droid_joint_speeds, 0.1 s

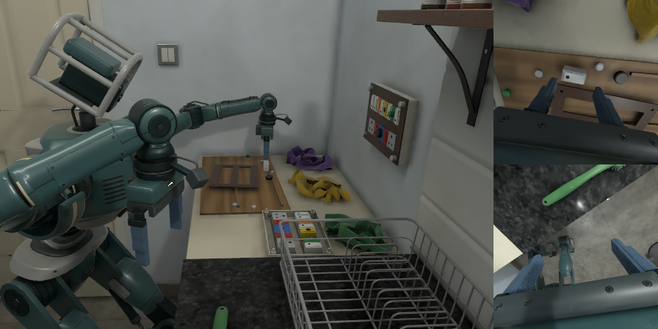R joints 130 61 -98 105 -63 111 -133, 382 -298 249, 0 0 -100, 0 -100 0, 110. L joints 88 89 -77 68 86 -101 -7, 342 662 83, -1 -1 -100, 24 -97 1, 58. Torso joints 261. Base. Camera 684 -830 617, -25 90 -36, 96 28 2

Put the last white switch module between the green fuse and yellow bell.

[0.00, 0.00, 0.00, 0.01, 0.00, 0.00, 0.00, 0.00, -0.05, 0.03, -0.03, 0.02, 0.04, 0.07, 0.00, 0.47, 0.000, 0.000, 0.000, 0.00]
